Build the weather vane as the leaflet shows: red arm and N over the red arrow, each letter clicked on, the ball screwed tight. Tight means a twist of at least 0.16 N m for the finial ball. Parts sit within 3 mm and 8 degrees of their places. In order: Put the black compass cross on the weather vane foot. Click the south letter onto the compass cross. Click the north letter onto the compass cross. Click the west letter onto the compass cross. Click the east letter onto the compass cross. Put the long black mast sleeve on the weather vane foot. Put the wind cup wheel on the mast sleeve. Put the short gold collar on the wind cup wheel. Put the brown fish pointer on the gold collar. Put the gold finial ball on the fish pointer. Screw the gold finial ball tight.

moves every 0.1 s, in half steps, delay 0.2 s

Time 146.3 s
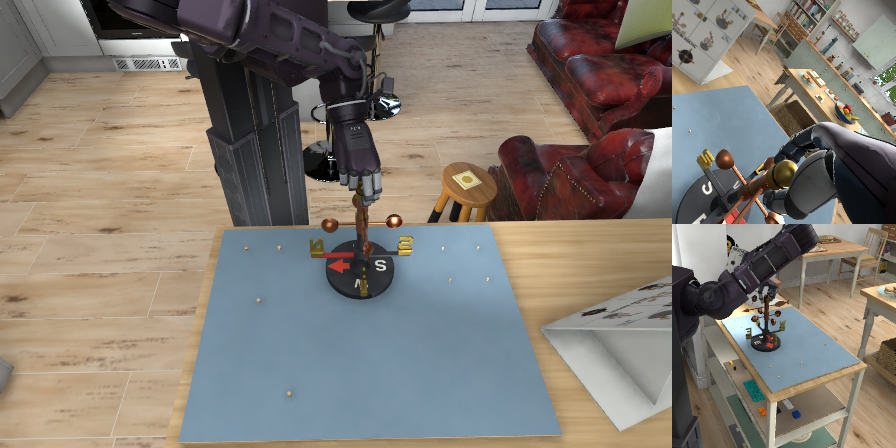C548 R511623375500600501546501411032t512516604i521561605m505561605r492534550l482534544e441550377

R500500500498390501500r500500502l500500502e408600492
R500500500500396500500m500499500r500500502l501500501e444572500
R502498501499398498500l501500501e466556500
R502498499501398498500r500500502l500500501e488546495
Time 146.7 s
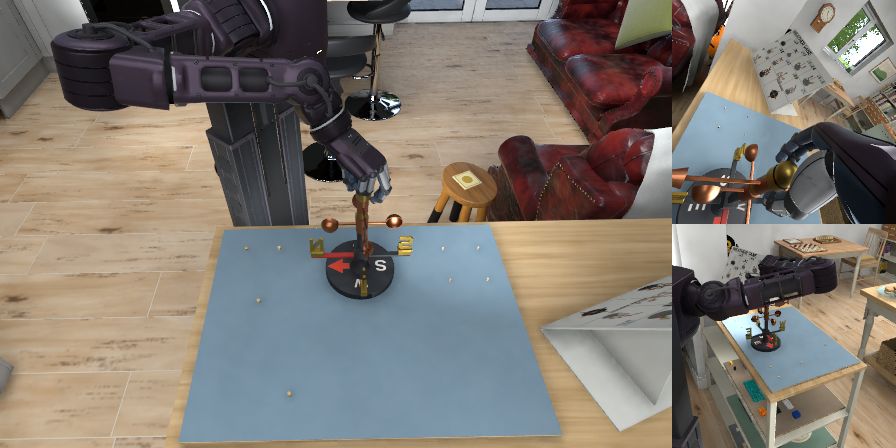C548 R511623375499600500595501468032t512517604i520562605m505562605r492534554l482533547e423570374

R500500500502400499500l500500501
R501500502500396500500l500500501
R503498503499390498500l500500501
R503500503500384500500l500500501
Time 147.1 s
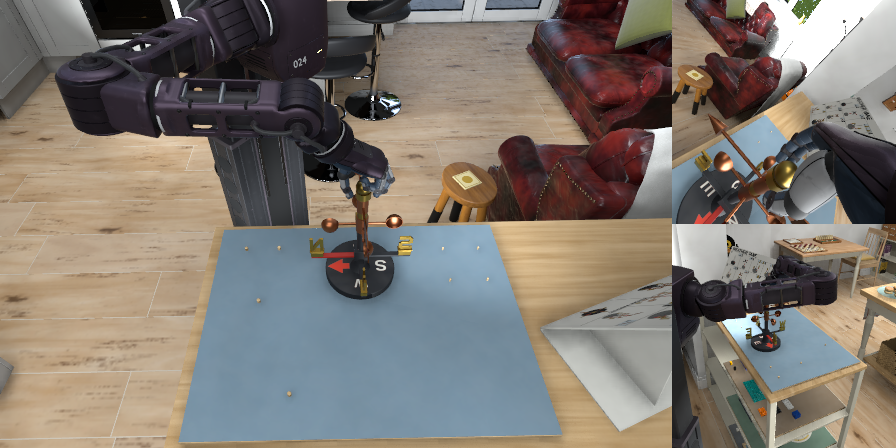C548 R511623374499600500592501538032t512517604i520562605m505561605r492534555l482533549e425576372

R503500503500382500500e589490484
R503500503500396500500e587478491
R501498502500440500500
R499498502500478500500
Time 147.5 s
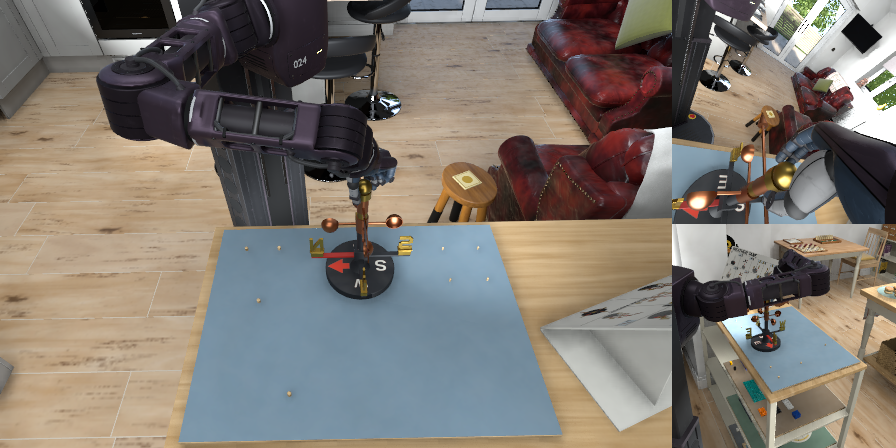C548 R511623374500600500538500592032t512517604i520562605m505561605r492534555l482533549e442574369

hold
hold
hold
hold
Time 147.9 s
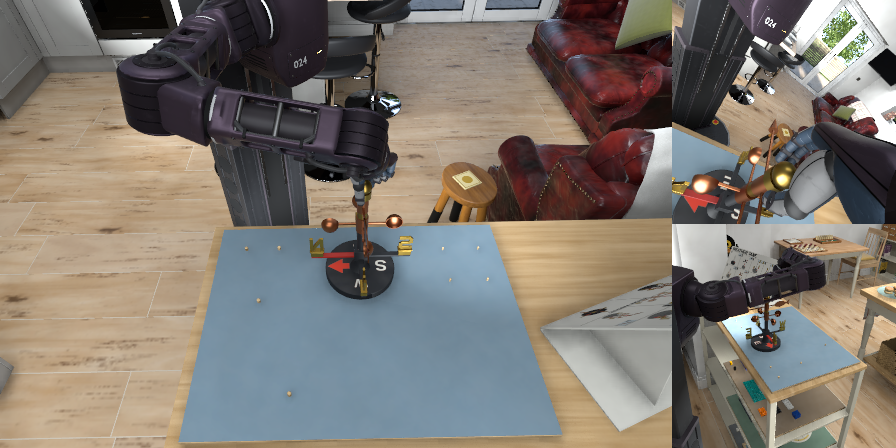C548 R511623374501600500529499596032t512517604i520562605m505561605r492534555l482533550e444573369

Rt500504500i500496500m500495500
hold
Rt500504500i500496500m500495500
Rt500499500i500496500m500495500
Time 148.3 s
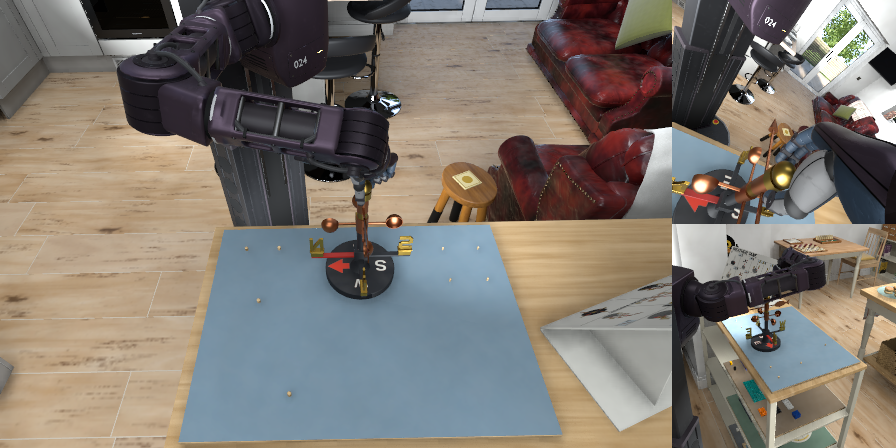C548 R511623374500600500529500596025t512520604i520558605m505557605r492534555l482533550e444573369

Ri500496500m500495500
Ri500496500m500497500
Ri500496500m500500499
Ri500496500
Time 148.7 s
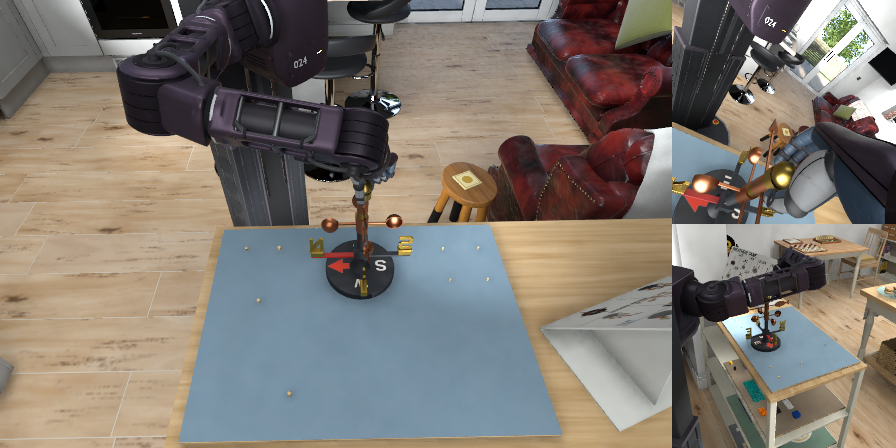C548 R511623374500600500529500596023t512518604i520555605m505554606r492534555l482533550e444573369

Rt501506499i500498499m500496498
Rt501512498i499496498m500493498r500500498l501500498
R501500502498514501500t501509499i499497499m500494499
R501500502498554501500t501509499i499496499r500500497
R499498502500594500500t501510498i499495499m499493498l500500498e422502511
R499500502500614500500t500513497i499494498m499492497r500500498
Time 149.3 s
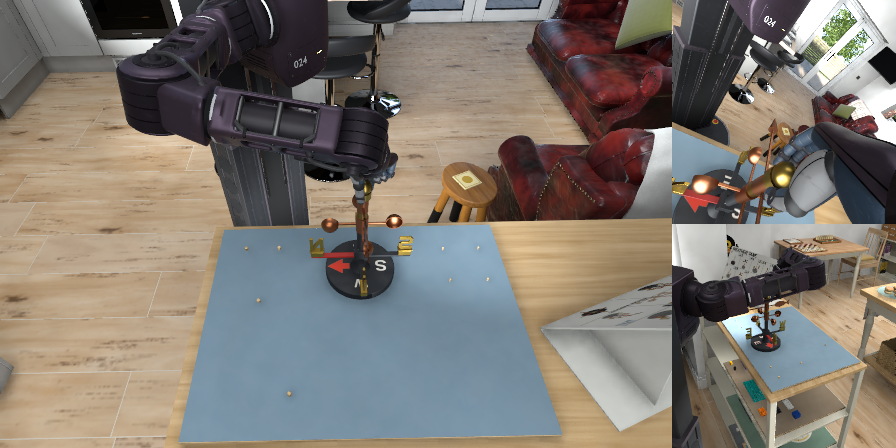C548 R511623374500600499536501593020t513521604i520554605m506554605r492534554l482533548e441573369

R499500502500616500500t501514496i499493498m499491496r500500498l500500498
R499500502499612498500t502516495i499492497m500490495r500500498l500500498
R499500502501606498500t502517495i499491497m500489495r500500498
R499498504501600498500t502516495r500500498l500501498
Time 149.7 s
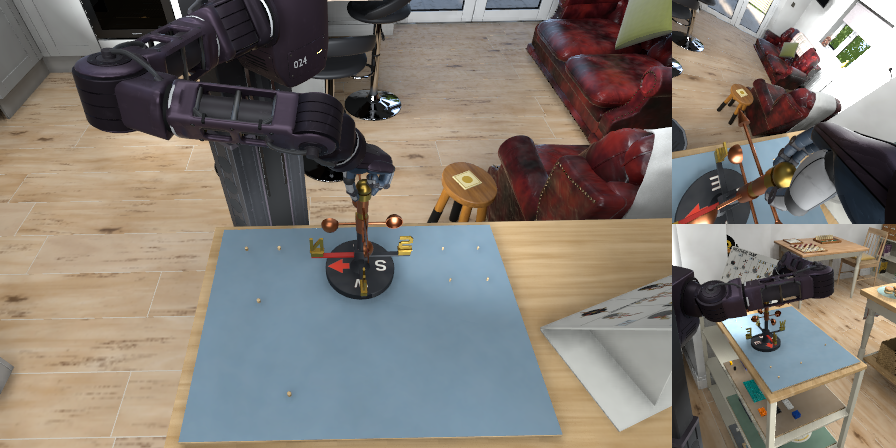C548 R511623374499600499595501532019t512522604i520553605m505554605r492534551l482533546e425574372

R499498504500600500500r500500498
R499500504500602500500
R499498504500610500500
R499498504498616501500t503516495m499488495r499501499l500501499
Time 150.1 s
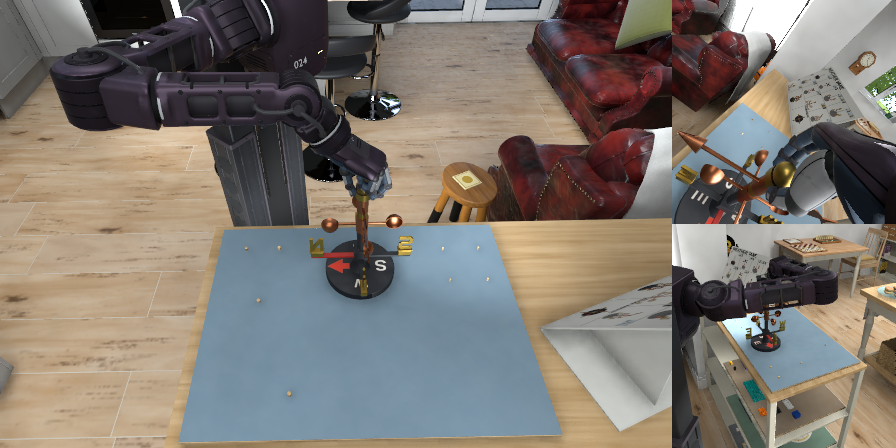C548 R511623374500600500596501472019t512522604i520553605m506554605r492534549l482534544e423574373

R502500506498618501500e602436490
R502500508500616500500e626384516
R500498506499616502500e639358544
R499498504497620503500t504515496i499492498r500501499e642374564
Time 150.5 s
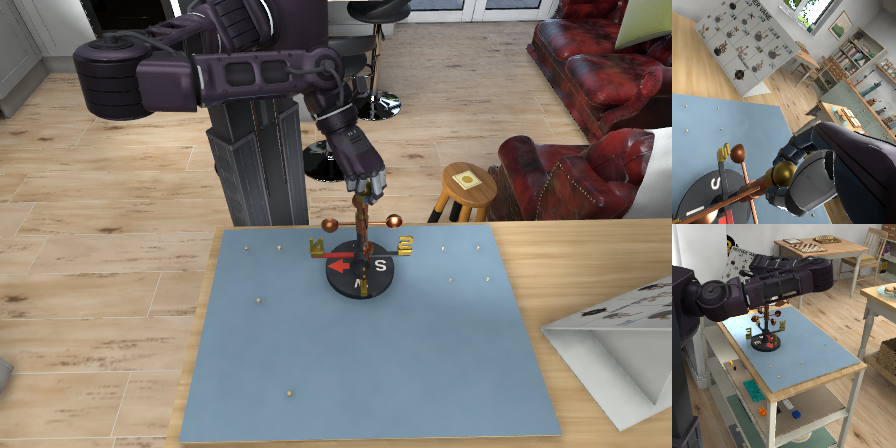C548 R511623374501600501546501411019t511523604i520553605m506554605r491534548l482535543e441560372

R499498504497620503500e631410567
R500496506498594501500e593448553
R500496506498550501500
hold
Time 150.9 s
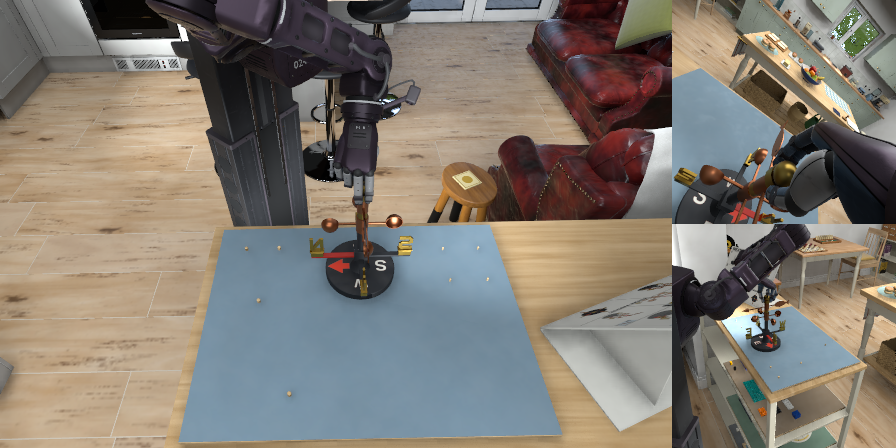C548 R511623374500600500467500406019t512523604i520553605m506554605r491535547l482535543e466541384

hold
R502498506
Rt502512497i498494498m499491497r500501500
R502498506501496502500t501504499i499498499m500497499e501494504
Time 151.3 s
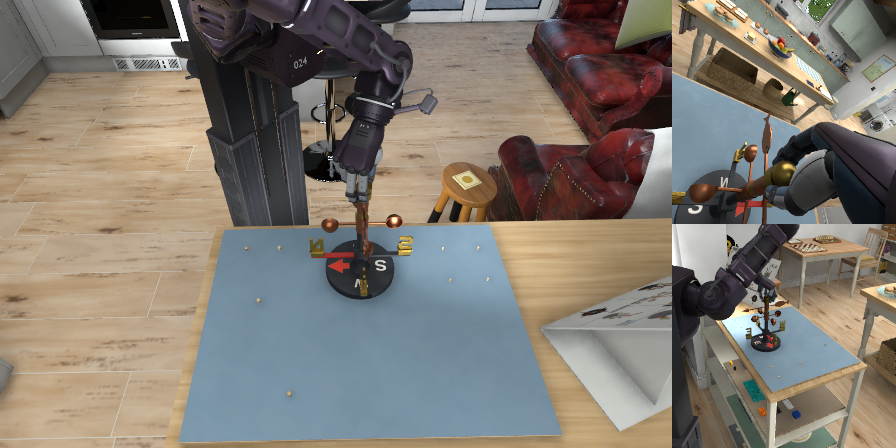C548 R511623374500600499455500411019t513522604i521554605m506554605r491535547l482535543e468540385

R502500506501488502500t500499500i500501500m500501500r500499500e497490505
R502500506500454500500t500497500i501503500m500503500r500499500
R501500504500416500500t500495500i500504500m500505500e430510477
R499498502500398500500t500495500i500506500m500505499r500500503l500499503e401530463
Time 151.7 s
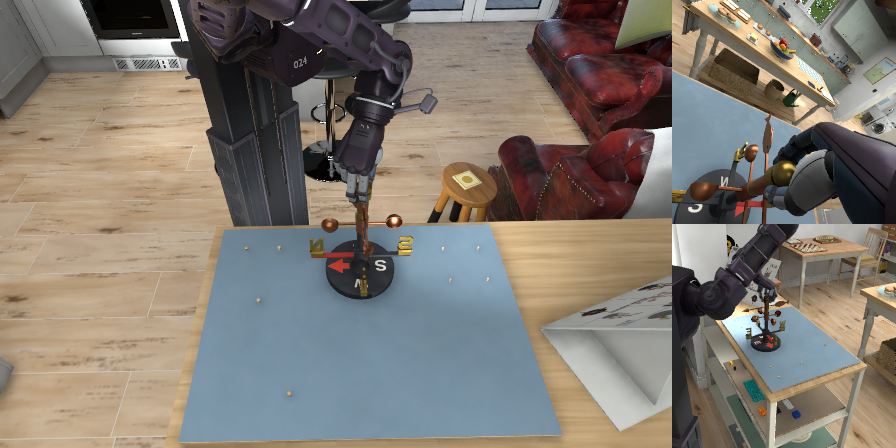C548 R511623374500600500467500406023t513521604i521556605m506557606r492535547l482535543e466539385

R499498502500394500500t500497500m500504499r500499503e385548459
R501500504500394500500t500499500i500502500r500499506l501498505e374578454
R501500504500392500500m499500500l500500503e368610458
R501500502500392500500e374626469
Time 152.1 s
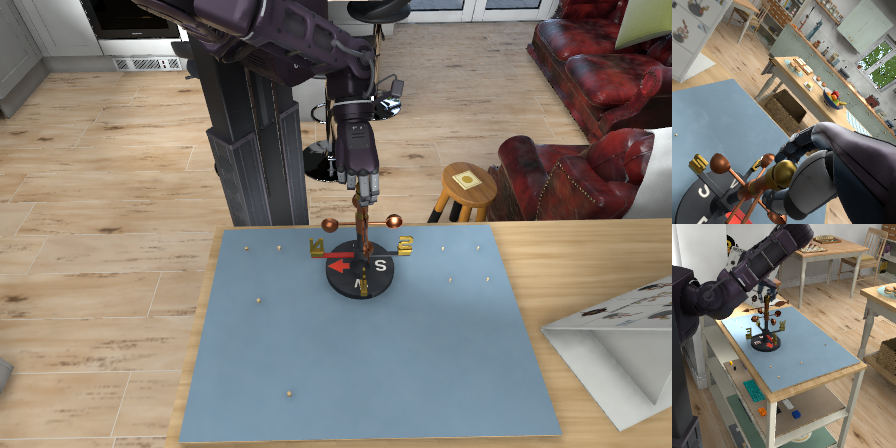C548 R511623375500600500539500408032t513517604i520562605m506562605r492534551l482534546e444548377

R498500501500394500500r500500502l500500501e398618487
R498500501500396500500r500500502l500500501e429592499
R500500500499402498500
R502498501501404498500l500500501e484536501
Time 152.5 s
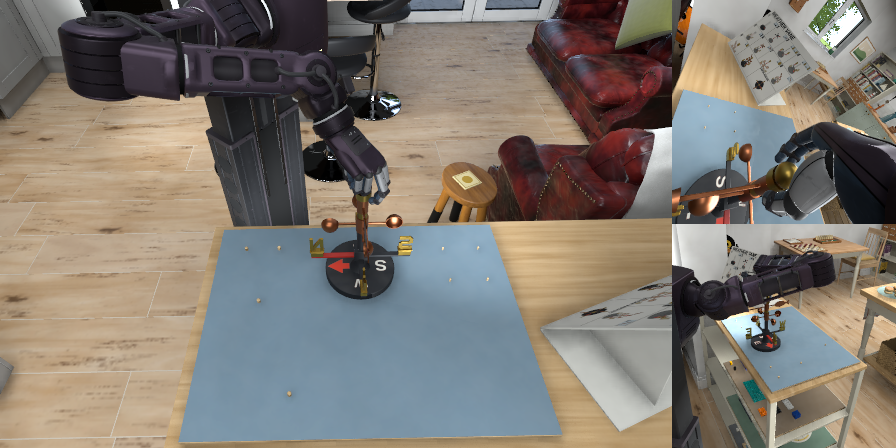C548 R511623375499600500588501452032t513517604i520561605m505561605r492534554l482534548e424570373

R502498501502404499500
R502500501500400500500l501499501
R502500501500396500500
R502500501500392500500
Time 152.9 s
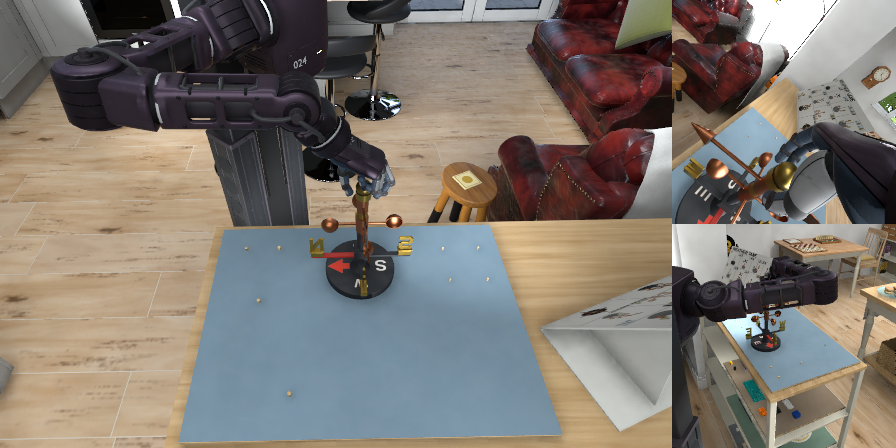C548 R511623374499600500596501527032t513517604i520561605m505561605r492534555l482534549e424575373

R503500503502392499500
R503498503502402499500
R501498504500418500500e566492491
R501500504498430501500e565464499
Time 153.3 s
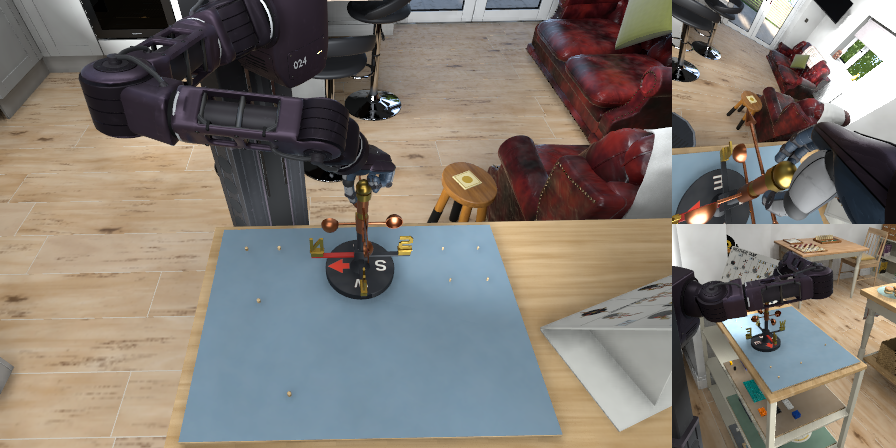C548 R511623374500600500559500581032t513517604i520561605m505561605r492534555l482533550e438575369

R499500504498442501500e561436509
R501498502498468501500
hold
hold
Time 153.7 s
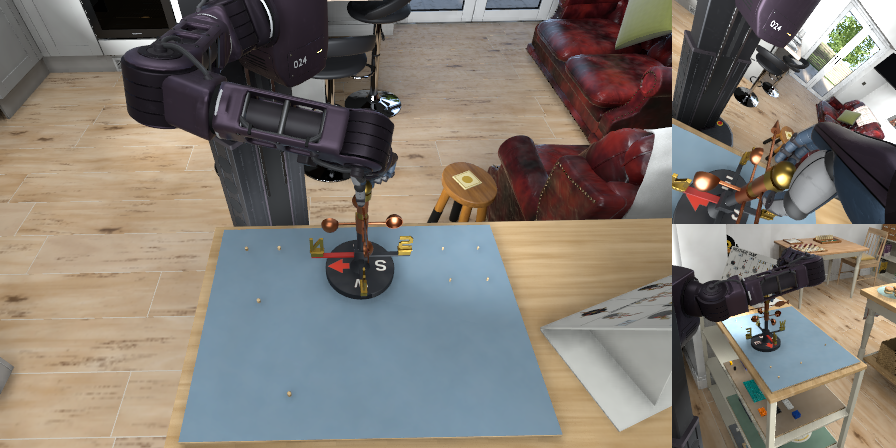C548 R511623374500600500517500598032t513517604i520561605m505561605r492534555l482533550e449567370

hold
R499500504500500500500
hold
R501498504t500504500i499495500m500496500
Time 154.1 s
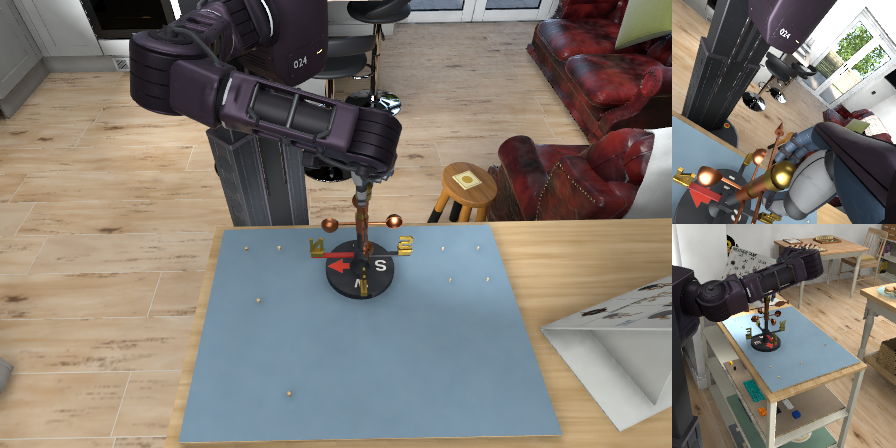C548 R511623374500600500516500599032t513517604i520561605m505561605r492534555l482533550e449567370

hold
Rt500504500i500495500m500496500
Rt500499500i500495500m500496500
Ri500495500m500496500
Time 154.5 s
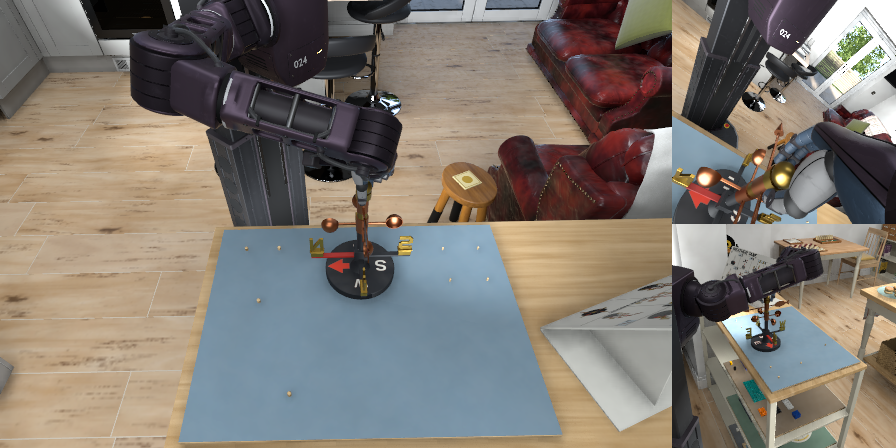C548 R511623374500600500516500599025t513520604i520557605m505558605r492534555l482533550e449567370

Ri500494500m500496500
Ri500500499m500496500
Ri500501499m501496500
Rm501496500
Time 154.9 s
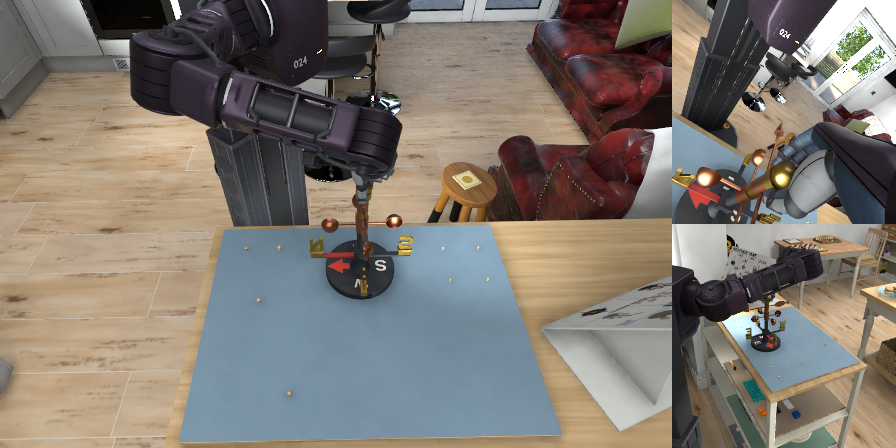C548 R511623375500600500516500599023t513518604i520553606m505554605r492534555l482533550e449567370

Rt500506499i499494499m500498499
Rt501512498i499491499m499495498r500500498l500500498
Rt501518495i498488497m499492496
R498500501500516500500t501514497i499491498m500494497r500500497e486494502
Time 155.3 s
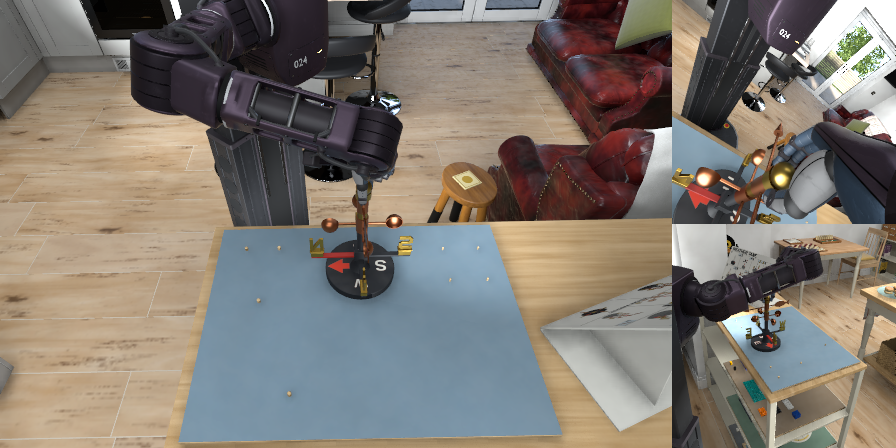C548 R511623375500600500516500599020t513520604i520553606m505552605r492534555l482533549e449567370

R499500502500558500500t501513497i499491497l501500498e448506501
R499500502500594500500t502514497i498490497m500493497r500500498e415528501
R498500501499610498500t503517496r500500498l501500498e399542505
R498500501499612498500t504518495i498490496m499492496r500500498l500500498
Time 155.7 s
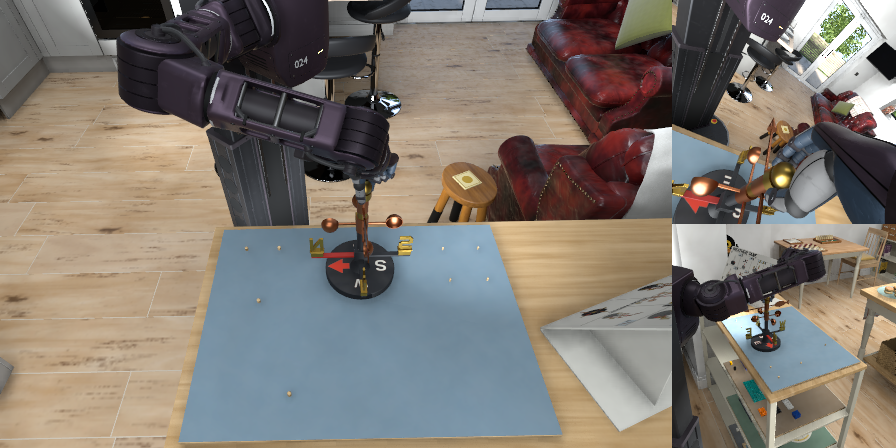C548 R511623374499600500557500582019t511521604i520552606m505552605r492534552l483533547e440568370

R499500502500610500500t505517495i498489496r500500498
R499500502500608500500i498488496r500500498l500500498e440514516
R499500504499604498500
R497500505499600498500e471520507
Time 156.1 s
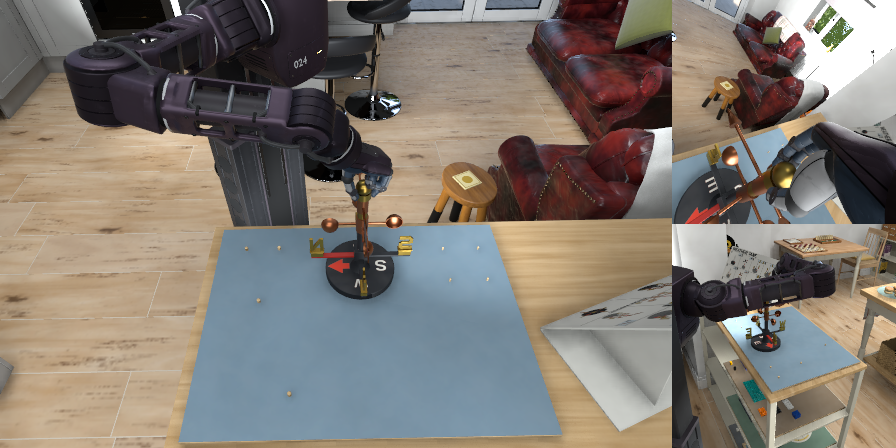C548 R511623374499600499596501528018t511522604i520553606m505552605r492533550l482533545e425573373

R497500505501602498500m500492497r500501498l500501499
R499500504500606500500
R500500506500610500500
R500500506500612500500
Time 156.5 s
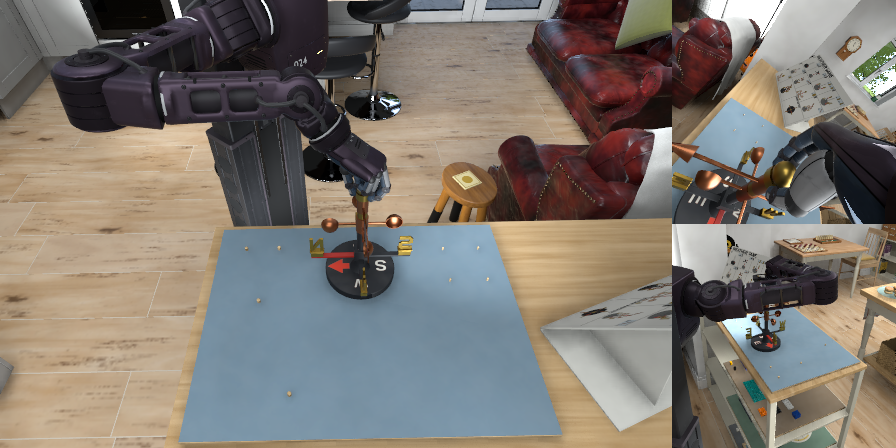C548 R511623374499600500587501450018t512522604i520553606m505553605r492534548l482534543e424574373

R502500508500614500500e603430494
R503500510500612500500i498486495r499501499l500501500e625376519
R500500508498614501500e637354546
R500498506497616503500e638376563
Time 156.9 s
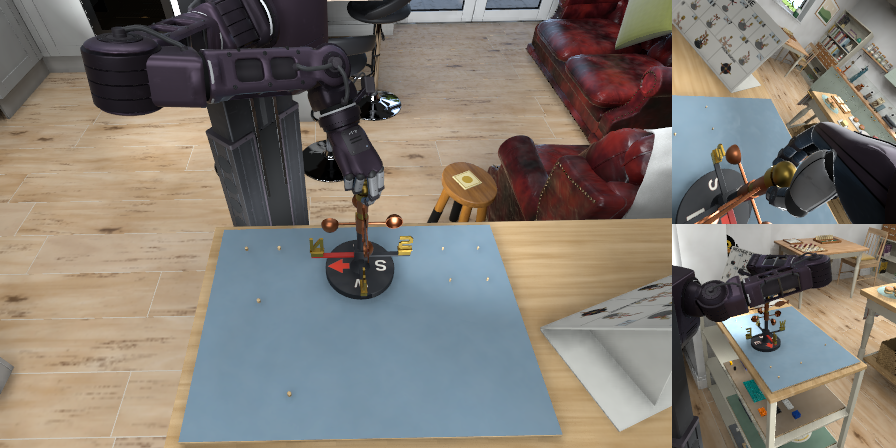C548 R511623374501600502535501406018t511522604i520553606m505553605r492534547l482534543e442560372

R500498506499616502500e624416565
R502498506498612501500e608444560
R502498506500578500500e571472541
R502498506500536500500
